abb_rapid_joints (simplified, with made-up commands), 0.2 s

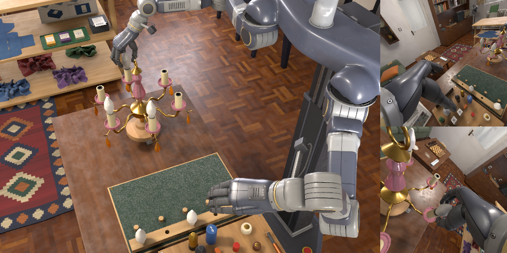R joints 92 87 -88 78 96 -56 -18, 458 -546 241, -2 -1 -100, 100 2 -2, 38, tips 15 20 124, 24 73 125, 6 74 125, -10 40 66, -22 39 60. L joints 50 71 -19 79 84 -111 -6, 486 308 432, -7 -41 -91, -85 50 -16, 96, tips 15 12 123, 21 -106 124, 4 -106 125, -13 -107 122, -28 -104 102. Torso joints 646. Base. Camera 830 738 1217, -32 -62 -72, -89 45 0
T_ROB_R: MoveAbsJ [92.0,87.0,-88.0,78.4,96.4,-56.4,-18.2], v10, fine, tool0;
T_ROB_R: g_MoveTo 38.3;
T_ROB_R: Set_thumb [15.1,20.1,124.0];
T_ROB_R: Set_index [23.8,73.3,125.2];
T_ROB_R: Set_middle [6.2,73.6,124.8];
T_ROB_R: Set_ring [-9.8,40.1,65.9];
T_ROB_R: Set_little [-21.7,38.9,59.5];
T_ROB_L: MoveAbsJ [50.3,70.7,-19.2,79.0,84.4,-111.0,-6.4], v10, fine, tool0;
T_ROB_L: g_MoveTo 96.0;
T_ROB_L: Set_thumb [15.1,12.0,123.1];
T_ROB_L: Set_index [21.1,-105.7,124.2];
T_ROB_L: Set_middle [4.0,-106.2,125.3];
T_ROB_L: Set_ring [-12.5,-106.9,121.5];
T_ROB_L: Set_little [-28.1,-104.4,102.2];
Set_torso [646.5];
Set_base [0.0,0.0,0.0];

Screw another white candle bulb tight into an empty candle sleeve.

T_ROB_R: MoveAbsJ [86.9,82.1,-79.7,66.6,104.0,-70.4,-47.7], v300, fine, tool0;
T_ROB_R: g_MoveTo 36.5;
T_ROB_R: Set_thumb [15.2,22.1,124.0];
T_ROB_R: Set_index [23.8,70.8,125.2];
T_ROB_R: Set_middle [6.2,71.6,124.8];
T_ROB_R: Set_ring [-9.8,40.2,65.4];
T_ROB_R: Set_little [-21.3,39.0,59.1];
T_ROB_L: MoveAbsJ [50.3,70.8,-19.3,79.0,84.3,-111.0,-6.5], v10, fine, tool0;
Set_base [-0.1,-0.1,0.0];
